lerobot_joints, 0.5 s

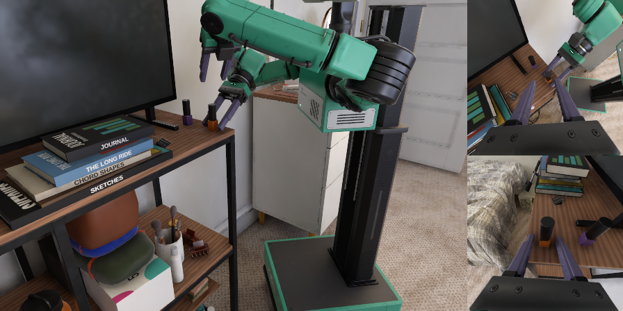R joints 68 28 -57 120 -129 74 35, 429 103 925, 57 57 -59, 71 -71 0, 45. L joints -40 113 62 89 -38 85 -53, 426 167 1068, 14 -65 -75, -98 -22 0, 40. Torso joints 607. Camera 459 937 1219, -9 -90 -43, -99 11 -2
{"right_j1.pos": 68.3, "right_j2.pos": 28.2, "right_j3.pos": -57.2, "right_j4.pos": 119.5, "right_j5.pos": -128.7, "right_j6.pos": 74.0, "right_j7.pos": 35.3, "right_grip.pos": 56, "left_j1.pos": -40.0, "left_j2.pos": 112.6, "left_j3.pos": 61.6, "left_j4.pos": 89.0, "left_j5.pos": -38.2, "left_j6.pos": 84.5, "left_j7.pos": -53.5, "left_grip.pos": 50, "t1.pos": 607.0}

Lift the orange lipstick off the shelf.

{"right_j1.pos": 68.3, "right_j2.pos": 28.1, "right_j3.pos": -57.2, "right_j4.pos": 119.1, "right_j5.pos": -128.7, "right_j6.pos": 73.9, "right_j7.pos": 35.1, "right_grip.pos": 46, "left_j1.pos": -40.0, "left_j2.pos": 112.6, "left_j3.pos": 61.6, "left_j4.pos": 89.0, "left_j5.pos": -38.2, "left_j6.pos": 84.5, "left_j7.pos": -53.5, "left_grip.pos": 50, "t1.pos": 607.0}
